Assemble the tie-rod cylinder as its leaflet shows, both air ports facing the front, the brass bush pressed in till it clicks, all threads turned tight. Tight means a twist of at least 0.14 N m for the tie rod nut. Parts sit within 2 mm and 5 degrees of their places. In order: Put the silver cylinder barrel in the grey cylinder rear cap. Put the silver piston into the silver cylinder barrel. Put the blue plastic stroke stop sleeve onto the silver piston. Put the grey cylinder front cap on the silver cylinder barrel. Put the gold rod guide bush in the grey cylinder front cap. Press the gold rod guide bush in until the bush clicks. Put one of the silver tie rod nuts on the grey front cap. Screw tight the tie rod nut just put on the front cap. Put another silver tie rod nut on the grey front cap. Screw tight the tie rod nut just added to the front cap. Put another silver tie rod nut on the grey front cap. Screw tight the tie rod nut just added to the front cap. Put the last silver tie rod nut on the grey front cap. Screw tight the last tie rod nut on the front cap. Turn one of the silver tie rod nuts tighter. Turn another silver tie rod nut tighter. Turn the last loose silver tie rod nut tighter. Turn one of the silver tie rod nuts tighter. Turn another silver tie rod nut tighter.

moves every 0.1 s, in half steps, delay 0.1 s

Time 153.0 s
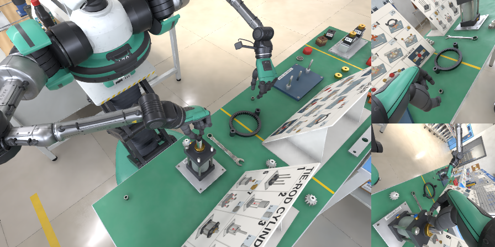C553 R503644344532593480553500585002t516534624i516558625m507545564r490542558l478541552e397589311 L562675413486599497476500597021t515479624i515428625m506457573r490460566l479461559e523604507

R500510500
hold
Rt500507498i501493498
Rt500509498i501492498r500500499
R500502500500502500500t500511497i501490497m500500499l500500499
R500502500500516500500t500512496i502488496r500501499
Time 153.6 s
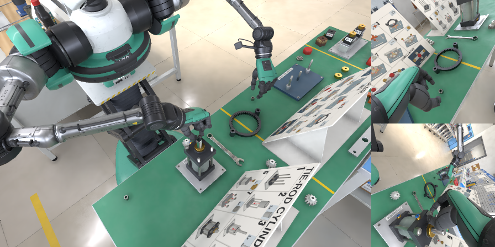C553 R503646344532593480553500585002t516534624i516558625m507545564r490542557l478541552e397589311 L562675413486599497476500597021t515479624i515428625m506457573r490460566l479461559e523604507

R503500500498534501500t500514495i502487495
R503500500498550501500t501513496m500500499r500501499
R503502500498562501500t501511497i502489496l500501500
R502502499498566501500t501509497i502490496
